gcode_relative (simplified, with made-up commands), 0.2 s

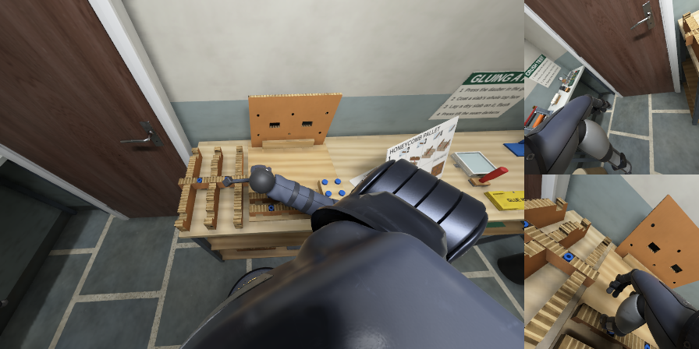R 414 -253 115, 1 -1 -100, 83 -56 1, 40, tips 15 20 124, 24 74 126, 7 74 125, -10 41 66, -21 39 60. L 380 420 257, 0 0 -100, -100 0 0, 96, tips 15 12 123, 21 -106 124, 4 -106 125, -13 -107 122, -28 -104 102. Base. Head -38 55. Camera 107 -44 724, 45 -35 -82, -61 -79 0

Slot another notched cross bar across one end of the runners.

T1 G91 G1 X-30.3 Y-25.6 Z-1.5 A0.4 B0.2 C0.1 S39.8
